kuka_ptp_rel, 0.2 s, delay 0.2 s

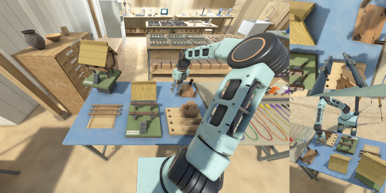R joints 41 43 45 87 -33 64 -10, 569 -111 127, 0 0 -100, 35 -94 0, 41. Torso joints 340. Base. Head 0 47. Camera 0 135 652, 69 0 -73, 0 -100 0

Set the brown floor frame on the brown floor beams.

PTP_REL {A1 -1.79, A2 4.08, A3 -2.64, A4 -8.35, A5 0.07, A6 2.61, A7 3.64}
